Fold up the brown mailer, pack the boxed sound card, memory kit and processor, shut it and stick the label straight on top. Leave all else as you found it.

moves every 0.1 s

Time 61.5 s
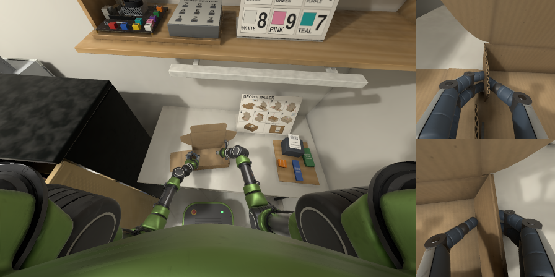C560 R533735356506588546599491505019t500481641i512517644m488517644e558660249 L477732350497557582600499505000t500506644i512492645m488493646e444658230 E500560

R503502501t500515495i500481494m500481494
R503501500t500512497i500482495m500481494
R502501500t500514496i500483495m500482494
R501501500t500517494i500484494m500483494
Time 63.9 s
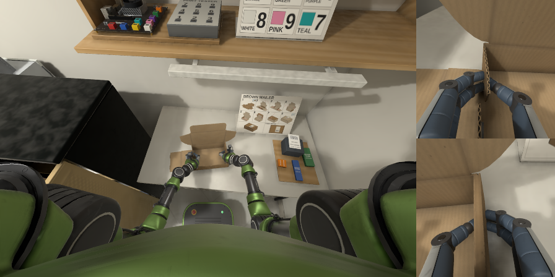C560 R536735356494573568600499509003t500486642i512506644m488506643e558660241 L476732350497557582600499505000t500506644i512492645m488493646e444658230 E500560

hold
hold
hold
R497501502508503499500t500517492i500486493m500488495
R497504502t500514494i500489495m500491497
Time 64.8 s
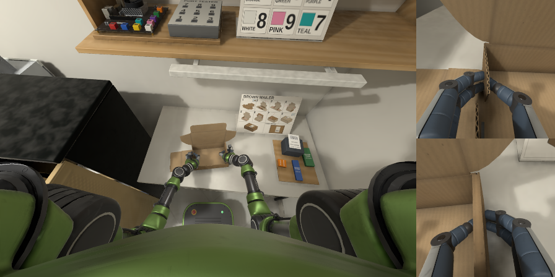C560 R536735357497573568600497508005t500484643i512506644m488506644e558660242 L477732351497557582600499505000t500506644i512492645m488493646e444659231 E500560

R498514502508503498500t500507498i500497499m500496499
hold
Rt500507498i500498499m500497499
hold
Rt500507498 L501508499
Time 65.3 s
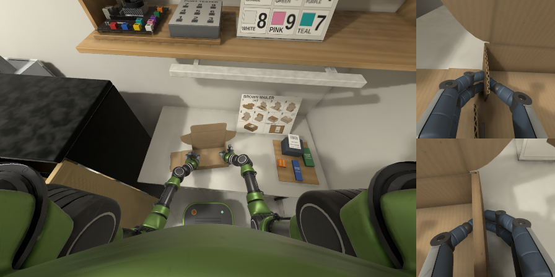C560 R537736358498574568600497507005t500483644i512506644m488505644e559660243 L477732351497557582600499505000t500506644i512492645m488493646e444659232 E500560

hold
Rm500498499
Rt500506498
hold
R497512502t500509497i500497499m500496499 L501508500t500474484i500522490m500522488
R496507500509504499500t500515494i500492496m500491496 L498504502501503500500t500476485i500520491m500520489
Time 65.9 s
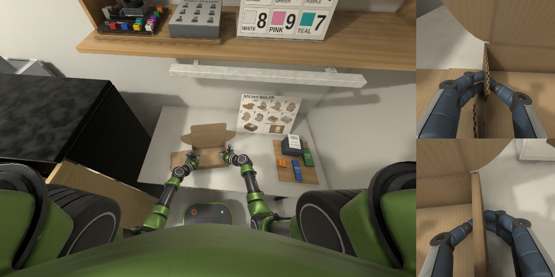C560 R537735358498573568600496507005t500483643i512505644m488505644e559660243 L477732351497557582600499504000t500506644i512492645m488493646e444659232 E500560

R495502498509506499500t500516493i500491496 L495500505501505500500t500478487i500519492m500519490
R491502496509508499500t500517493i500491496m500490495 L491500511501507500500t500479488i500518493m500518491
R488502495508510499500t500517493 L490500515501508500500i500517493
R489502496508509499500 L492500511501507500500t500480489m500517491
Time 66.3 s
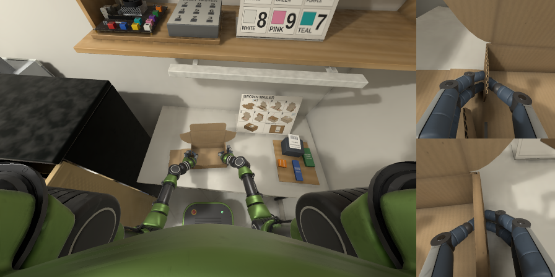C560 R534735355503573568600496499004t500484643i512505644m488505644e559660238 L473731353503557582600500497000t500507644i512492645m488493647e446659231 E500560

Ri500490495m500489495 Li500516493
Lt500481489
hold
Li500516494
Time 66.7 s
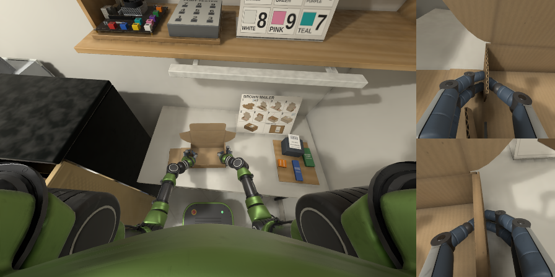C560 R534735355505572569600497497004t500484643i512505644m488505644e559660237 L473731354505556583600500494000t500507644i512492645m488493647e447659233 E500560

Lt500481490m500517492 B500499500
B500492497
B499479491
B497464485
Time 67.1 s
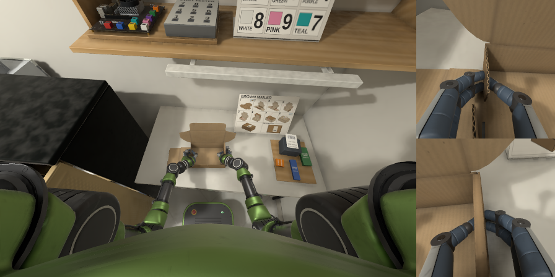C560 R535735354506572569600496497004t500484643i512505644m488505644e563660237 L475731354505556583600499494000t500507645i512492645m488493647e450659233 E500560

R506503501 B496452481
B496446478
B496447478
B496453481
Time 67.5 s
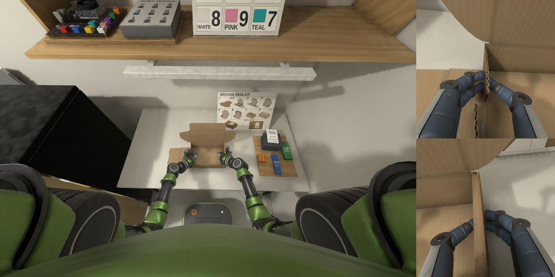C560 R533735354505572569600496496004t500484643i512505644m488505644e555660237 L472731354505556582600500494000t500507645i512492646m488493647e442659233 E500560

B497463485
B498477490
hold
hold
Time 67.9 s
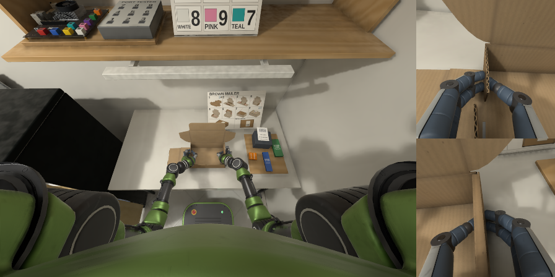C560 R533735355506572569600496496004t500484643i512505644m488505644e558660237 L472731354505556583600500494000t500507645i512492646m488493647e445659234 E500560

R497500500500500500500 L497501500500500500500 B500500500
L499500501
hold
hold
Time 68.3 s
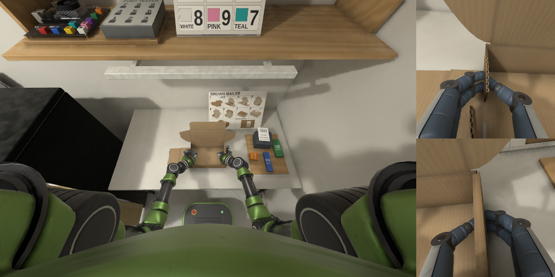C560 R534735354505574567600497497004t500484643i512505644m488505645e559660237 L473731354504556583600500495000t500507645i512492646m488493647e447659233 E500560

hold
hold
hold
hold
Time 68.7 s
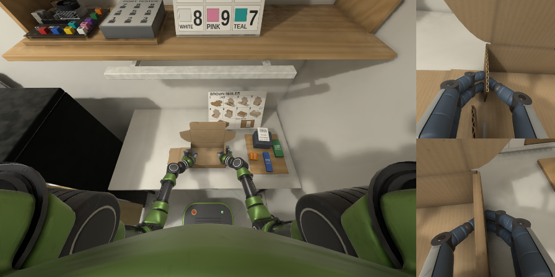C560 R534735354505573568600496496004t500484643i512505644m488505645e560660237 L473731354504556583600500495000t500507645i512492646m488493647e447659233 E500560

R500501500 L501500499t500484492i500513495m500513494
R500502500t500523489i500484492m500483491 L501499499t500494497i500505498m500505498
Rt500524487i500483491m500481490 Lt500501500i500499500m500499500
Rt500525487i500482491 L500497498499500500500t500502500i500498500m500498500
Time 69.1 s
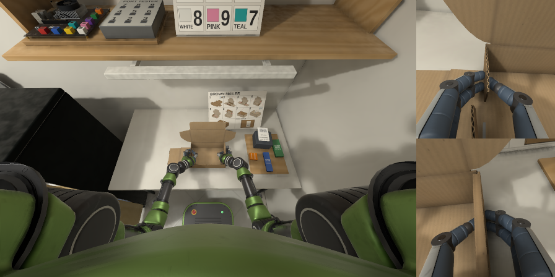C560 R534735354505573568600496497003t500485643i512505644m488505645e559660237 L473731354505556583600500495001t500509645i512491646m488492647e447659233 E500560

Ri500482490m500480489 L501490495495499500500t500503500i500497500m500497500
L501482491490497500500t500503500i500496500m500496500
L501476488486496500500t500511500i500489500m500488499
L499473487485495500500t500519500i500481500m500481499
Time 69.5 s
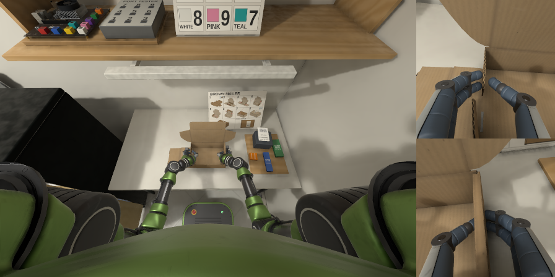C560 R534735354505574567600497497003t500485643i512505644m488505645e559660237 L473725351502566575600499498015t500516645i512484646m488484647e446659230 E500560

L496467490486498499500t500522500i500479500m500479499
L491463493486500497500i500485500
L480469493484503494500m500491500
L469481491482504492500
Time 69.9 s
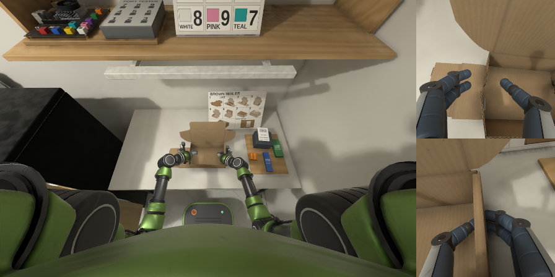C560 R534735354505574568600497497003t500485643i512505644m488505645e559660237 L469714348506578562600495498051t500535645i512466646m488466646e447658228 E500560

L461493489480505491500
L459500488479505490500
L463510489479505490500
L469521491479505490500
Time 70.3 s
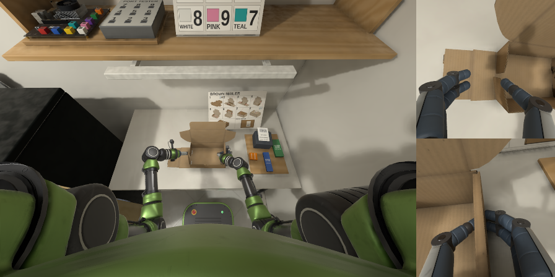C560 R534735354505574567600497497003t500485643i512505644m488505645e559660237 L456715343519590540598482495053t500535645i512466646m488465646e450660237 E500560

L480532495482505492500
L493538498485504493500
L515529500491503496500
L533516500
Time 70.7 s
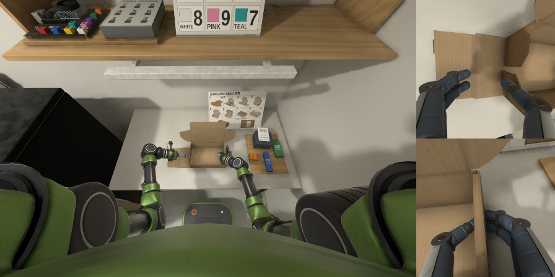C560 R534735354505574567600496497003t500485643i512505644m488505645e560660237 L456727342528593524596473494053t500535645i512466646m488465646e447660249 E500560

L537504499
L526500499499500500500
L498495502498500500500
L471492506496500500500
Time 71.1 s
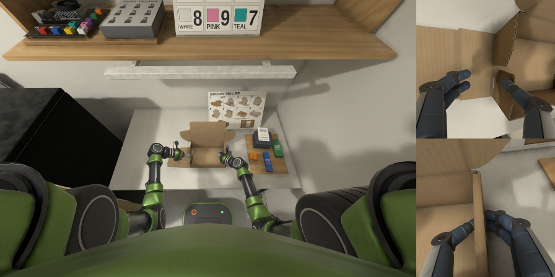C560 R534735354505574568600497496003t500485643i512505644m488505645e559660237 L462726343527594522596473494053t500535645i512466646m488465646e447660249 E500560

L454489509493500500500
L448489509490500500500
L447492510489500500500
L449498509489500500500
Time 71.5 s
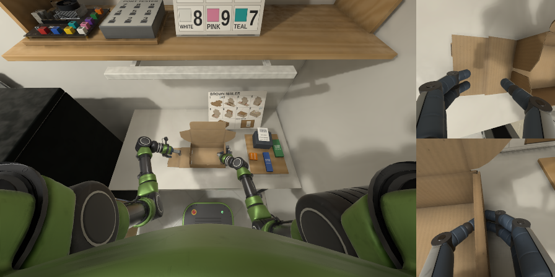C560 R534735354505574567600496496003t500485643i512505644m488505645e559660237 L444723346528595511596472497053t500535645i512466646m488465646e443659259 E500560

L461515507489500500500
L475531504489500500500
L488535501492500501500
L495527500
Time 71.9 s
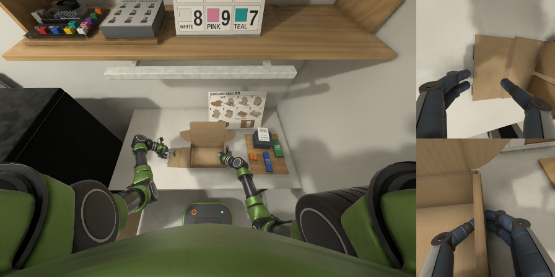C560 R534735354505574567600496496003t500485643i512505644m488505645e560660237 L435733347528596500596472500053t500535645i512466646m488465646e436655272 E500560

L499515499
hold
hold
Li500499501
hold
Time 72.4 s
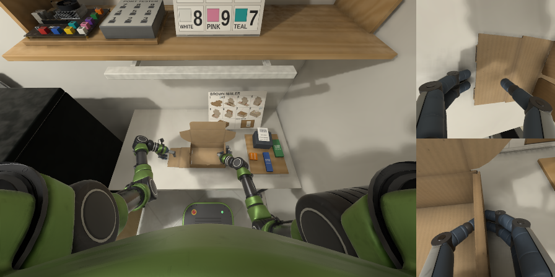C560 R534735354505574568600496496003t500485643i512505644m488505645e559660237 L435735347527596500596473500052t500535645i512466646m488466646e435655274 E500560

L502501499m500499501
L507502500
L512502500
L517502500
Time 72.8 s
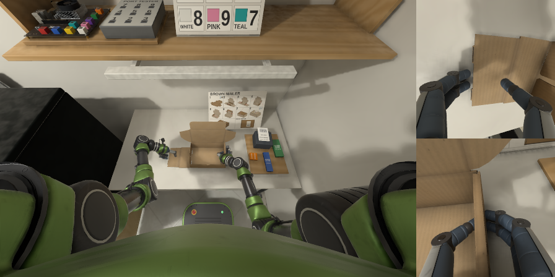C560 R534735354505574568600496496003t500485643i512505644m488505645e560660237 L436735348527596500596473500053t500535645i512466646m488465646e436655274 E500560

L517502499
L513502498
L508502498
L506497498m500504500
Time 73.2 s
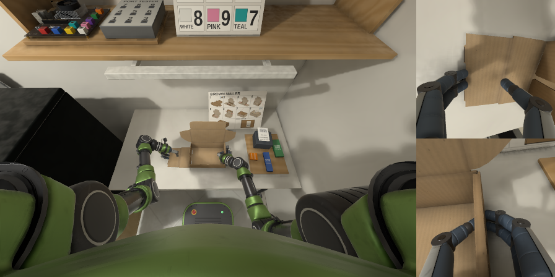C560 R534735354505574567600496496003t500485643i512505644m488505645e560660237 L440735348526597500597474500057t500535645i512461647m488461647e438656273 E500560

L505492498i500504500
L505486498i500506500m500506500
L506483498i500507500m500508500
L507482498i500508500m500509500
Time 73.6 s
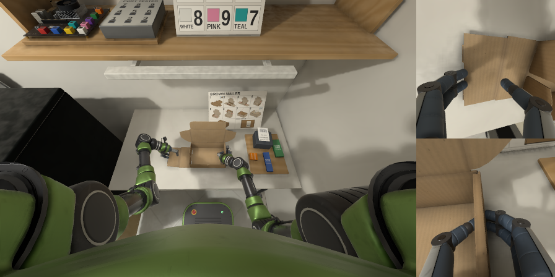C560 R534735354505574567600496496003t500485643i512505644m488505645e560660237 L441730347526596500596474500058t500535645i512460647m488460647e439656270 E500560

L509483498i500509499m500510499
L510483499i500511499m500512499
L512484498i500512498m500513498
L511484499i500501499m500501499
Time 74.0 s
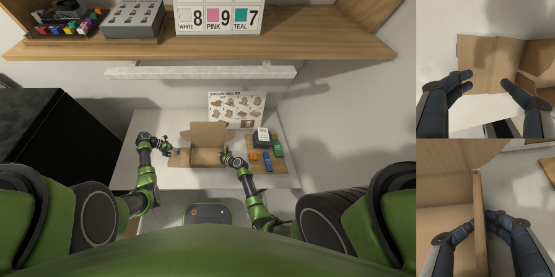C560 R534735354505574567600497496003t500485643i512505644m488505645e559660237 L444725347527596500596473500047t500535645i512470646m488471646e440657268 E500560

L511486499i500497500m500496500
L512487500
L513488499i500497500
L514489499i500498500m500498500
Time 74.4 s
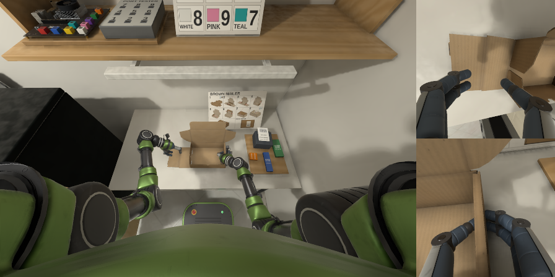C560 R534735354505574568600496496003t500485643i512505644m488505645e560660237 L448721347527596500596473500051t500535645i512467646m488467646e441657266 E500560

L512491499
L495493500
L476497500
L461508500
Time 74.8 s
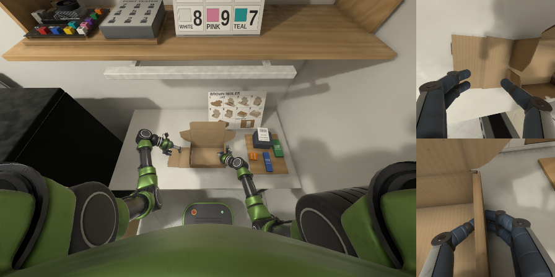C560 R534735354505574568600497496003t500485643i512505644m488505645e559660237 L445718348527596500596473500052t500535645i512466646m488466646e441657266 E500560

L459521499
L469535499
L481541499
L492531499
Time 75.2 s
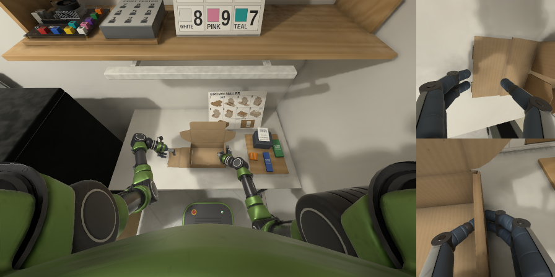C560 R534735354505574567600496497003t500485643i512505644m488505645e560660237 L435731347528596500596472500052t500535645i512466646m488466646e436656272 E500560

hold
hold
Rt500524488i500481490m500479488
hold
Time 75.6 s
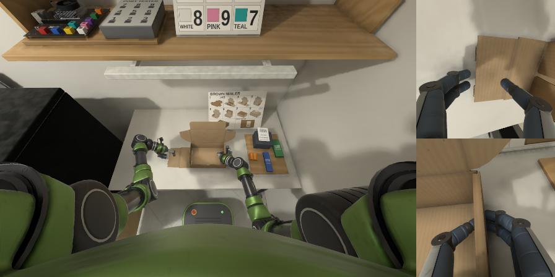C560 R534735354505574568600496496003t500485643i512505644m488505644e560660237 L435733347527596500596473500052t500535645i512466646m488466646e436655273 E500560

hold
hold
L507506499
L513511498
L517511498
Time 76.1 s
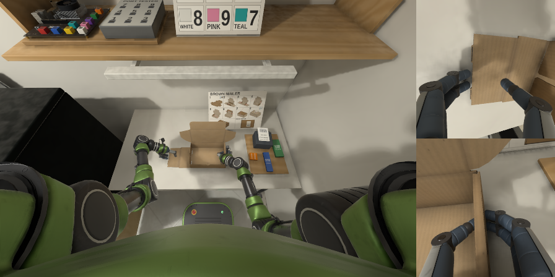C560 R534735354505574567600496496003t500485643i512505644m488505644e560660237 L437735347527596500596473500052t500535645i512466646m488466646e436655273 E500560

L516505499
L512502499
L508502498
L505497498i500504501m500504501
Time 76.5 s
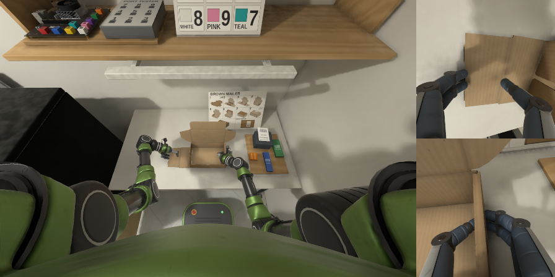C560 R534735354505574567600496496003t500485643i512505644m488505645e560660237 L440735348526597500597474500057t500535645i512461646m488461646e438656272 E500560

L504491498i500506501m500506501
L505486498i500507500m500508500
L505483499i500508500m500509500
L507483498i500510499m500510499
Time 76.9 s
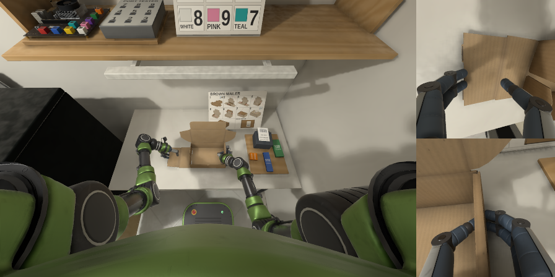C560 R534735354505574567600496496003t500485643i512505644m488505645e560660237 L441730347526596500596474500058t500535645i512460647m488460647e439656270 E500560

L508483498i500511499m500511499
L510484499i500512498m500513498
L509484500i500503499m500503499
L510484499i500497500m500497500
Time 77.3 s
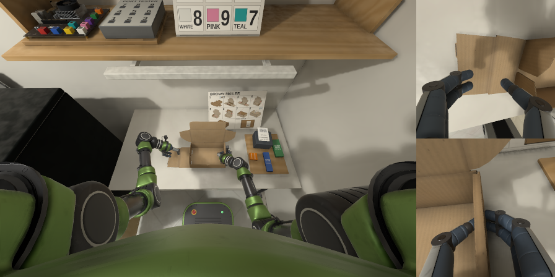C560 R534735354505574567600496496003t500485643i512505644m488505644e559660237 L444725347527596500596473500048t500535645i512470646m488470646e440657268 E500560

L510485499m500495501
L511487499
L513488500i500498500
L515490500
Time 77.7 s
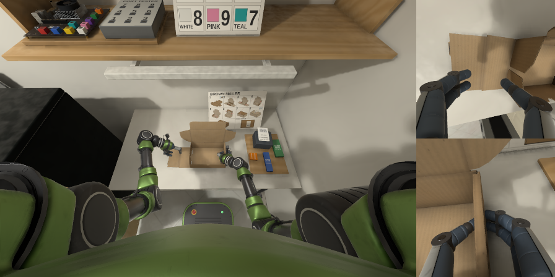C560 R534735354505574568600496496003t500485643i512505644m488505644e559660237 L448720347527596500596473500052t500535645i512466646m488466647e441658266 E500560

L512491499
L495493499
L475496499
L461507500
